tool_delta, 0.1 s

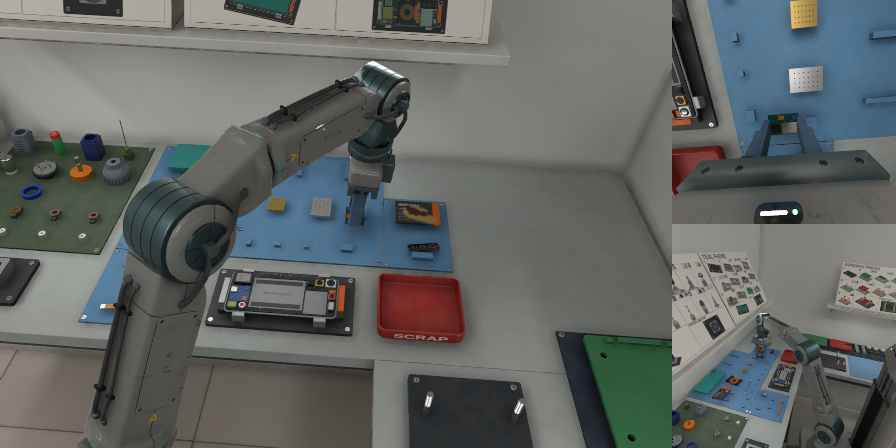R 51 624 719, -10 99 1, 7 0 100, 37. Base. Camera 666, 2 67 74, 100 -3 0

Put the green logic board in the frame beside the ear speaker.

R512457491500500500496 B500500500
